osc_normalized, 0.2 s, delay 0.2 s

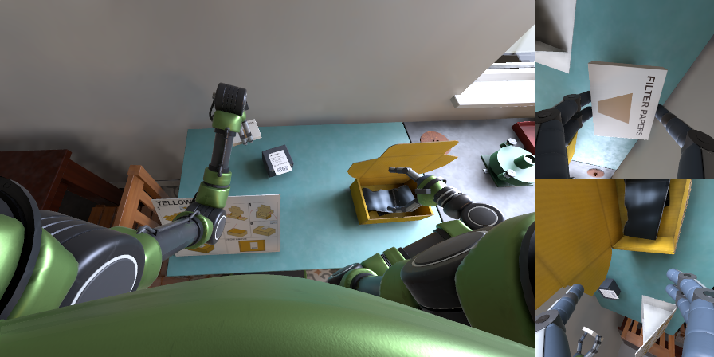R 390 -407 1029, 37 39 -85, -90 -7 -42, 113, tips 0 -66 145, 12 65 146, -12 65 147. L 590 120 1054, 4 -14 -99, 93 36 -2, 80, tips 0 48 146, 12 -49 147, -12 -49 147. Base. Camera 96 6 1692, 43 2 -90, 5 -100 0

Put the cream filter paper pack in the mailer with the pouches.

[-0.003, -0.004, -0.001, 0.000, 0.000, 0.000, -0.81, 0.000, 0.000, 0.000, 0.000, 0.000, 0.000, 0.000, 0.000, 0.000, -0.003, -0.004, 0.002, 0.000, 0.000, 0.000, -0.03, 0.000, 0.000, 0.000, 0.000, 0.000, 0.000, 0.000, 0.000, 0.000, -0.066, -0.169, 0.005]
